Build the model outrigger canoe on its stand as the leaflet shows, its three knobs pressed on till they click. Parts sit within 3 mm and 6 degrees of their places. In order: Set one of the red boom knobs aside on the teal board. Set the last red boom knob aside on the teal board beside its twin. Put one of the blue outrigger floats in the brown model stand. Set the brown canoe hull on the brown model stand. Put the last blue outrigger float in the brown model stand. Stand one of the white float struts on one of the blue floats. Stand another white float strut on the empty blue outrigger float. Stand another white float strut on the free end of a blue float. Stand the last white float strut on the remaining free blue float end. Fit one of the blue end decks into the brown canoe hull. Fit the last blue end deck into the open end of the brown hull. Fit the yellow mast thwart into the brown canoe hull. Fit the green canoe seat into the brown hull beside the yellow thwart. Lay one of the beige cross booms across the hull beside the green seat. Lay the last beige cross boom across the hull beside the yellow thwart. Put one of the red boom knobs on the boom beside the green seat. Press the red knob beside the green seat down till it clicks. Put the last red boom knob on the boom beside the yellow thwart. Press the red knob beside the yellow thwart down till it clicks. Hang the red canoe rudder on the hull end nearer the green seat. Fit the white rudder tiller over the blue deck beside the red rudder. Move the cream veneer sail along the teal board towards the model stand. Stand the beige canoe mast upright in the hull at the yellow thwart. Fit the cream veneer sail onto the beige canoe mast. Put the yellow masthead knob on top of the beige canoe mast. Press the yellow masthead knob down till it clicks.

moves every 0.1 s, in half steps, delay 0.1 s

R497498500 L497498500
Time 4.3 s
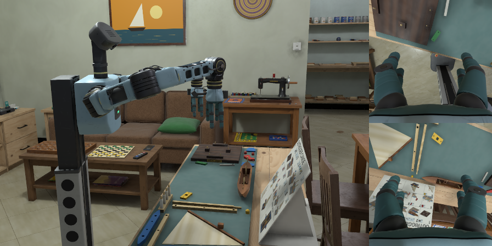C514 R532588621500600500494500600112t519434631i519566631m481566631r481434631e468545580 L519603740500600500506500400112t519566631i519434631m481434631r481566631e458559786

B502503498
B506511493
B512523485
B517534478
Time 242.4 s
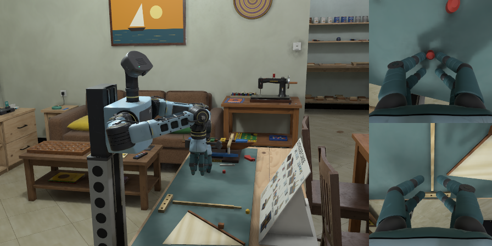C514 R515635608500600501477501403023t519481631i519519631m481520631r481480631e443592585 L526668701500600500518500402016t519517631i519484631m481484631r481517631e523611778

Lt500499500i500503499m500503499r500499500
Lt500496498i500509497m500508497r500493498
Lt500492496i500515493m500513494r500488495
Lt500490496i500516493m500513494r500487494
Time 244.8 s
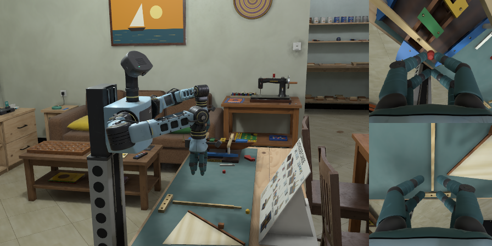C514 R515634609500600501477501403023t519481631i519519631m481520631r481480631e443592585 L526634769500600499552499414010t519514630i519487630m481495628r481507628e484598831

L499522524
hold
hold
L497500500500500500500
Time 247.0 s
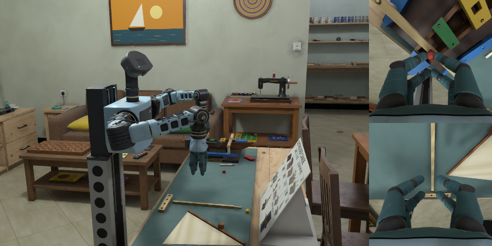C514 R515635608500600501477501403023t519481631i519519631m481520631r481480631e444592585 L526642775500600500554500416010t519514630i519487630m481495628r481507628e478599833

L497510500
L497510500
L498510501
L498508501
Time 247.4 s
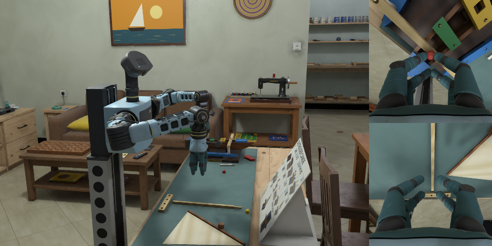C514 R515635608500600501477501403023t519481631i519519631m481520631r481480631e444592585 L526643775500600501554501416010t519514630i519487630m481495628r481507628e478599833

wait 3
Lt500495498i500508497m500504498r500496498
Lt500501500i500501500m500499500r500499500
Lt500502500i500498500m500498500r500502500
Lt500504500i500496500m500496500r500504500
hold
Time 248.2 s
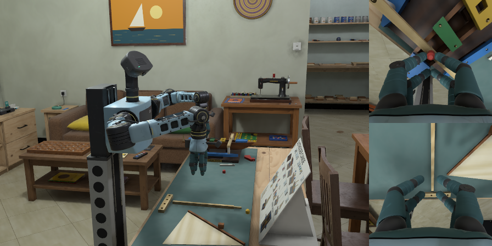C514 R515635608500600501477501403023t519481631i519519631m481520631r481480631e444592585 L526644775500600501554501416013t519515630i519486631m481494628r481508628e478599833

hold
Li500498500m500493501r500505501
Li500498500m500492502r500506502
L497494500t500501501m500492503r500506503
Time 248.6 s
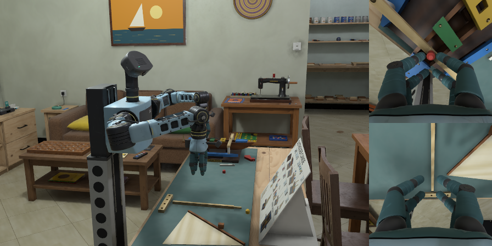C514 R515635609500600501477501403023t519481631i519519631m481520631r481480631e444592585 L526645775500600501553501416020t519518630i519483631m481489628r481513628e478599833

L498484501r500505502
L498478501m500496501
L500476500
hold
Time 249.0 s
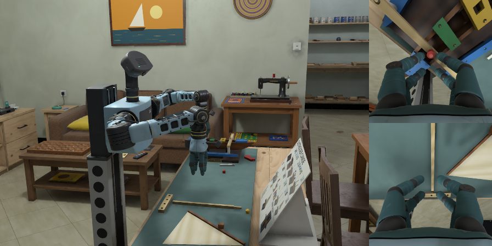C514 R515634608500600501477501403023t519481631i519519631m481520631r481480631e444592585 L526642775500600501554501416022t519519631i519481631m481482631r481518631e478599833

L497490500
hold
Lm500500501
hold
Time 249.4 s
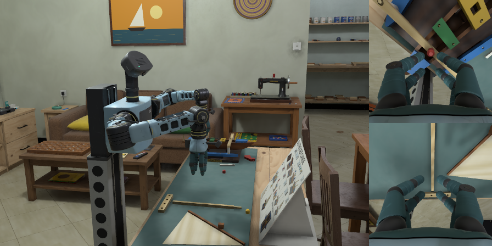C514 R515635609500600501477501403023t519481631i519519631m481520631r481480631e444592585 L526641775500600501554501416022t519519631i519481631m481481631r481518631e478599833

hold
Lt500494500i500504500m500505500r500496500
Lm500506500
Lt500494500m500506500
Lt500494500i500504501m500506500r500496501
Lt500494500i500504501m500506500r500496501
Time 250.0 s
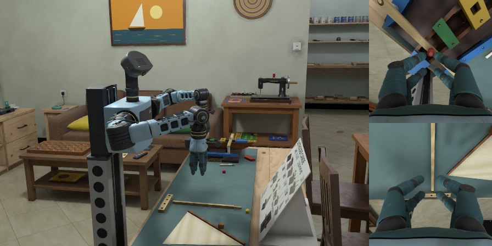C514 R515635608500600501477501403023t519481631i519519631m481520631r481480631e444592585 L526641775500600501554501416013t519514631i519485631m481486631r481515631e478599833

Lt500494500i500505500m500506500r500496500
Lt500494500i500506500m500506500r500494500
Li500506500m500505500r500494500
Li500505500r500495500
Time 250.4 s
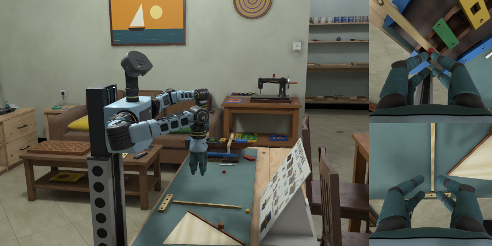C514 R515635608500600501477501403023t519481631i519519631m481520631r481480631e444592585 L526641775500600501554501416001t519507631i519489631m481492631r481511631e478599833

Lt500498499i500502499m500502499r500498499
L498502501t500491496i500513494m500513494r500488494
L498506501t500496498i500506497m500506497r500495497
L498512501m500506498r500495498
L497514503t500496498
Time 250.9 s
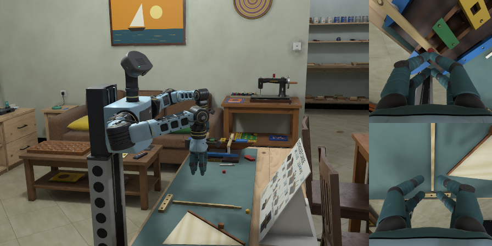C514 R515635608500600501477501403023t519481631i519519631m481520631r481480631e444592585 L526641775500600501553501416000t519504631i519492631m481495631r481507631e478599833

L497516503
L497518503498500501500t500493497i500509496m500509496r500491496
L497520503
L498520504
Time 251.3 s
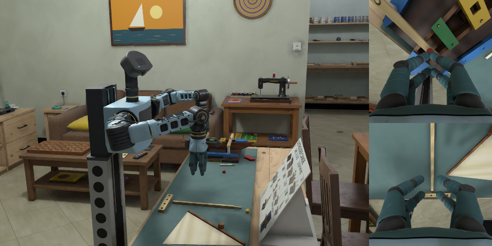C514 R515635608500600501477501403023t519481631i519519631m481520631r481480631e444592585 L526642775501600501553500415000t519505631i519492631m481495631r481508631e478599833

L498520504
hold
hold
L497500505
L497482505
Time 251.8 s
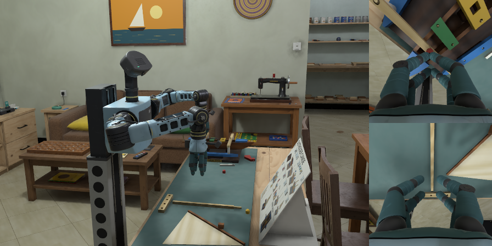C514 R515635608500600501477501403023t519481631i519519631m481520631r481480631e444592585 L526642775502600501553500415000t519505631i519491631m481495631r481507631e478599833

L497470505
L495466504
L496474501i500511496m500510495r500490496
Lt500493497i500512495m500511494r500489495
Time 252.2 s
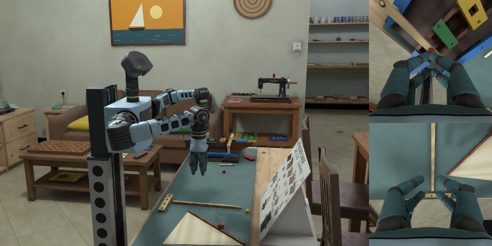C514 R516634609500600501477501403023t519481631i519519631m481520631r481480631e444592585 L526639775500600500553500415000t519504631i519492631m481495631r481507631e478599833

Lt500492496i500513494m500512493r500488494
Lt500491496i500514493m500513493r500486493
Li500515493m500514493r500485493
Lt500493497i500512495m500511495r500488495
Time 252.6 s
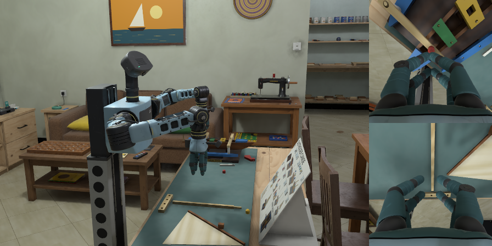C514 R515634609500600501477501403023t519481631i519519631m481520631r481480631e444592585 L526637775500600500553500415000t519504631i519493631m481496631r481507631e479598833

R497500500 L501494489t500496497i500509495m500508495r500492495
L506486469t500505499i500499498m500498498r500501498
Re501500502 L516488438t500515500i500489500m500486500r500512500e570500472
L526502399t500517501i500485501m500482501r500515501
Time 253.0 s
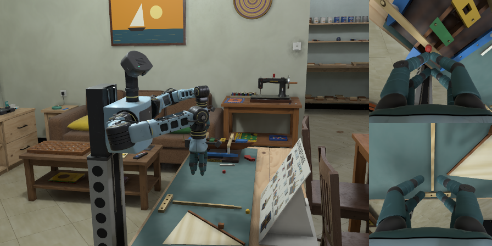C514 R515634609500600501477501403023t519481631i519519631m481520631r481480631e443592585 L527636773500600500553500415000t519507630i519492630m481494630r481508630e481599832

L533514370m500485501
L538524353
L537528346i500497500m500497500r500503500
L538528343
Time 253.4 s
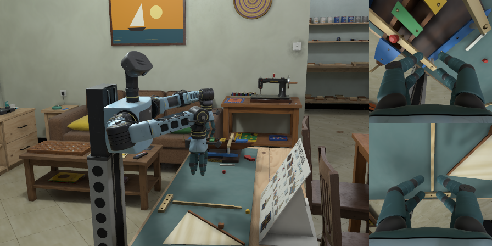C514 R515635608500600501477501403023t519481631i519519631m481520631r481480631e443592585 L533638752499600501553501415027t519522631i519478631m481478631r481522631e499599821

L538528343
L538528343497498497500t500499500i500501500m500501500r500499500e585506369
L537530346
L537528346
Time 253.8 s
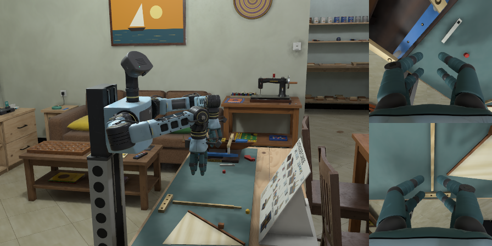C514 R515635608500600501477501403023t519481631i519519631m481520631r481480631e443592585 L539643726499600501554501416027t519522631i519478631m481478631r481522631e516601801

L535530356
L532532371
L525538397
L516548431
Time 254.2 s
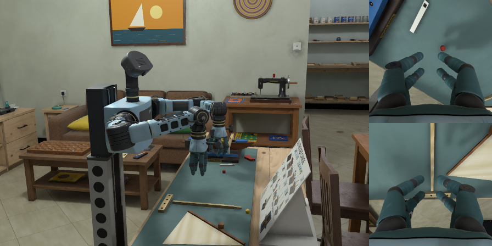C514 R515635608500600501477501403023t519481631i519519631m481520631r481480631e443592585 L544648703499600501554501416026t519521631i519479631m481479631r481521631e524602778

L510550461
L505542483
L502528496
hold
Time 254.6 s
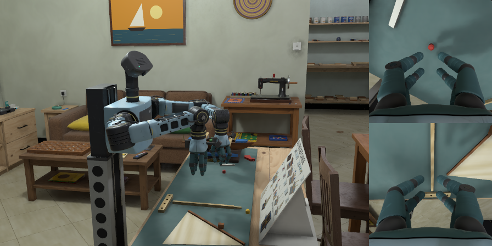C514 R515635608500600501477501403023t519481631i519519631m481520631r481480631e443592585 L546655696500600501554501416026t519521631i519479631m481479631r481521631e525605769

L498506501
hold
hold
hold
L500520503
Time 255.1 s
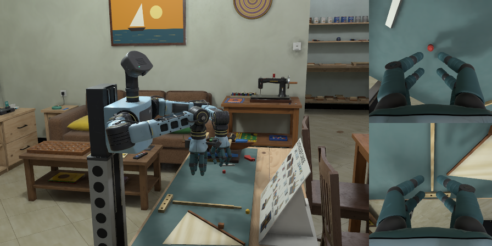C514 R515635608500600501477501403023t519481631i519519631m481520631r481480631e443592585 L546657695500600500554500416026t519521631i519479631m481479631r481521631e525606769

L500542503
L500554503
L498554501
L497542503
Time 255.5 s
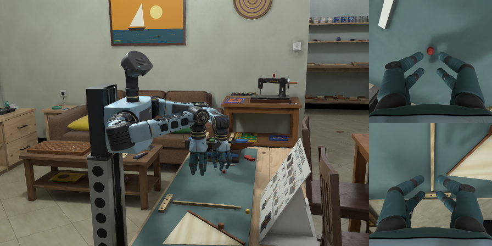C514 R515635608500600501477501403023t519481631i519519631m481520631r481480631e443592585 L546663695500600500554500416026t519521631i519479631m481479631r481521631e524608769

L497528503
L497516503
hold
hold
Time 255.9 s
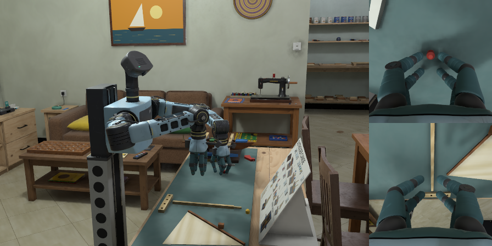C514 R515635608500600501477501403023t519481631i519519631m481520631r481480631e443592585 L546668695500600500554500416026t519521631i519479631m481479631r481521631e524610769

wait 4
Lt500494500i500505500m500505500r500495500
hold
Lt500494500i500506500m500505500r500495500
Lt500495500i500505500m500505500r500495500
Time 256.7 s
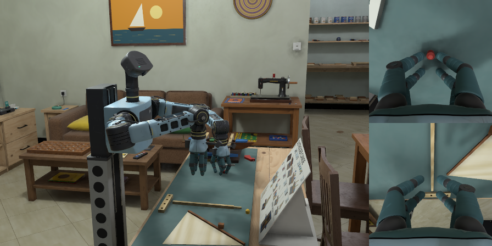C514 R515635608500600501477501403023t519481631i519519631m481520631r481480631e443592585 L546668695500600500554500416019t519517631i519482631m481482631r481518631e524611769

Lt500497499i500503499m500503499r500497499
Lt500494498i500509497m500508497r500492497
Lt500491496i500515494m500513495r500487495
Lt500490496i500517493m500514494r500486494
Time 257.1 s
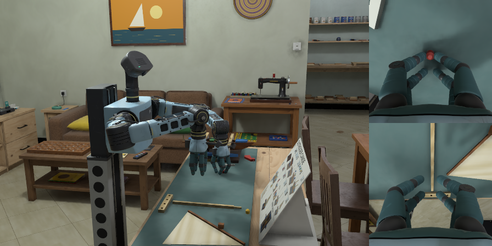C514 R515635608500600501477501403023t519481631i519519631m481520631r481480631e443592585 L546668695500600500554500416012t519513631i519485631m481488630r481512630e524611769

Lt500489496i500517493
Li500516493
L500488503t500490496m500506497r500494497
L500468503t500491497i500514494m500505498r500494498
L499442506t500492497r500495499
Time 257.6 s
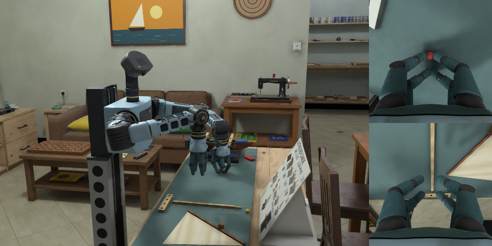C514 R515635608500600501477501403023t519481631i519519631m481520631r481480631e443592585 L546668695500600500554500416010t519512631i519486631m481494628r481506628e524610769

L500418510i500513495m500504499r500496499
L505402532t500492497i500512495m500503499r500497499
L513390567t500493498i500511496m500502499r500498499
L522400606t500494498i500510496m500501499r500499499
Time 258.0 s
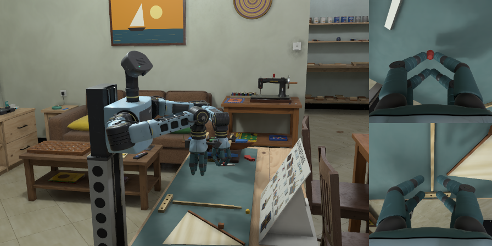C514 R515635608500600501477501403023t519481631i519519631m481520631r481480631e443592585 L547656697501600500554500416010t519513631i519486631m481493628r481506628e525606771

L528422639i500509497m500501500r500500499
L532446660500502503500t500495498i500508497m500499500r500501500
L535460670i500507497
L535466673
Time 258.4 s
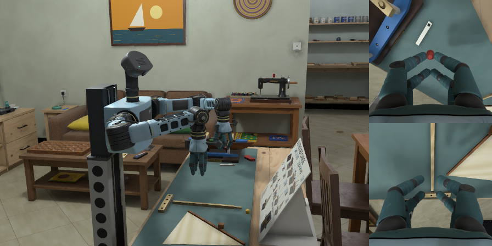C514 R515635608500600501477501403023t519481631i519519631m481520631r481480631e443592585 L551642716501600499554499416011t519513631i519486631m481493628r481507628e522600787

L535468673i500509497m500501500r500499500
L535470670t500493498i500511496m500503499r500497499
L534470663t500493497i500513495m500505498r500496498
L528478645i500512495
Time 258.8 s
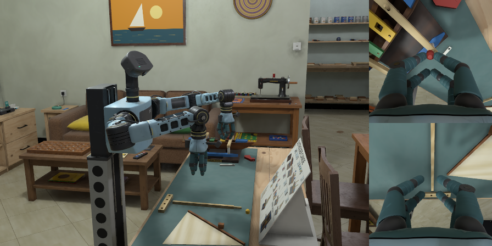C514 R515635608500600501477501403023t519481631i519519631m481520631r481480631e443592585 L558637744500600499553499415011t519513631i519486631m481493628r481507628e514599805

L522492619i500511496m500502499r500498499
L515508585t500494498i500510496
L508520548t500493498i500512496m500503499r500497499
L502522522t500493497i500513495m500504498r500496498
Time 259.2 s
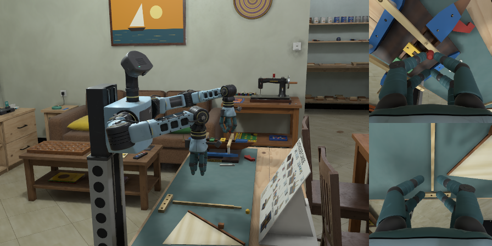C514 R515635608500600501477501403023t519481631i519519631m481520631r481480631e443592585 L563635764499600499553499415011t519513631i519486631m481493628r481507628e507599814

hold
Li500512496m500503499r500497499
hold
Lt500492497i500514494m500504498r500496498
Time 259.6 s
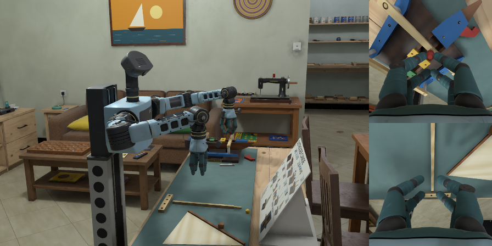C514 R515635608500600501477501403023t519481631i519519631m481520631r481480631e443592585 L563638767499600500553500415011t519513631i519486631m481494628r481507628e506600815

Lm500505498r500495498
L500502500
L499512498
L497524497502500499500
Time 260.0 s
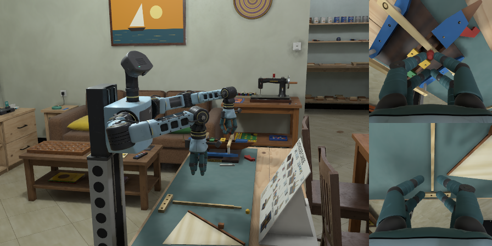C514 R515635608500600501477501403023t519481631i519519631m481520631r481480631e443592585 L563638767500600500553500415010t519513631i519486631m481494628r481506628e506600815

L497522497
L496514498
Li500513495m500504499r500496499
hold
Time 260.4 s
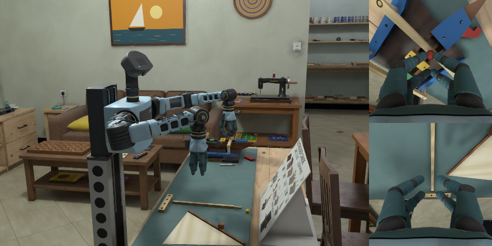C514 R515635608500600501477501403023t519481631i519519631m481520631r481480631e443592585 L563641766500600500553500415010t519513631i519486631m481494628r481506628e506601815

hold
Lt500493498i500512495m500503498r500497498
Lt500494499i500511496m500502499r500498499
Lt500494498i500510496m500501499r500499499
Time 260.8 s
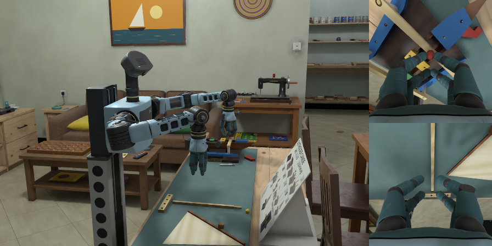C514 R515635608500600501477501403023t519481631i519519631m481520631r481480631e443592585 L563641766500600500553500415011t519513631i519486631m481494629r481507628e506601815

Lt500495498i500509497
Lt500496498i500507497m500499500r500501500
Lt500497499i500506498m500498501r500502501
Lt500496499
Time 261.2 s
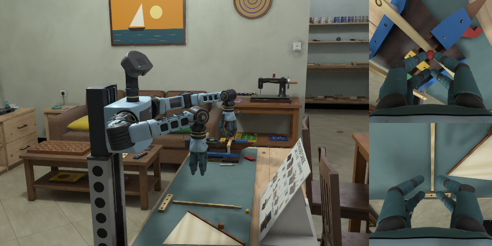C514 R515635608500600501477501403023t519481631i519519631m481520631r481480631e443592585 L563641766500600500553500415011t519513631i519486631m481493629r481508629e506601815

Lt500494498i500510496m500502499r500498499
L498502501499500498500t500493498m500503499r500497499
L498504501
L497508503t500494498i500509497
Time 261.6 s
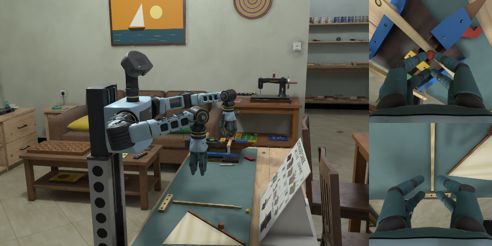C514 R515635608500600501477501403023t519481631i519519631m481520631r481480631e443592585 L563641766500600500553500415011t519513631i519486631m481493629r481507629e506601815

L497508503i500508497m500501500r500499500
L497510500t500496499i500507498m500499501r500501501
L497510500i500506498m500498501r500502501
L497510500t500497499i500505499m500497501r500503501
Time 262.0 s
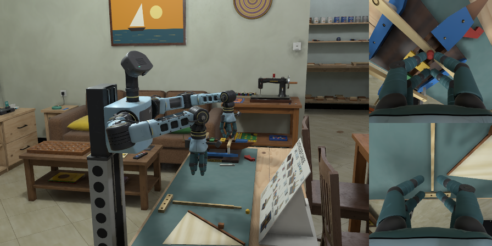C514 R515635608500600501477501403023t519481631i519519631m481520631r481480631e443592585 L563643766501600500553500415011t519513631i519486631m481492629r481508629e505601816

L498508501t500497499i500504499m500497501r500503501
Lt500498499m500497501r500503501
Li500504499
Li500503499m500498501r500502501
Li500504498m500499500r500501500
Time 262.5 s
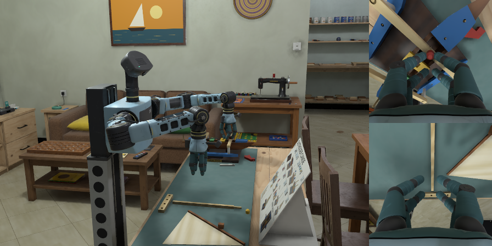C514 R515635608500600501477501403023t519481631i519519631m481520631r481480631e443592585 L563644766501600500553500415012t519514631i519485631m481489631r481512631e505602816

Lt500496499i500506498m500501499r500499499
Lt500497499i500505498
Lt500499500i500501500m500501500r500499500
Lt500501500i500499500m500498501r500502501
Lt500504500i500496500m500496501r500504501
Lt500506500i500495500m500493501r500507501
Li500495500m500493501
Li500498500m500495500r500505500
Lm500497500
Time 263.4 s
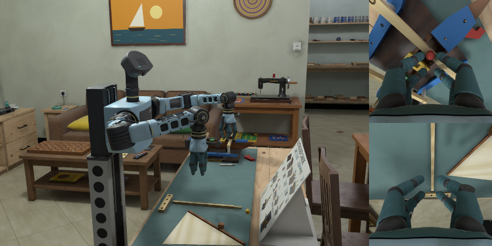C514 R515635608500600501477501403023t519481631i519519631m481520631r481480631e443592585 L563644766501600500553500415022t519519631i519481631m481484631r481516631e505602816

L497496500
L497488500t500499500i500501500r500501500
L497478500
L498476501
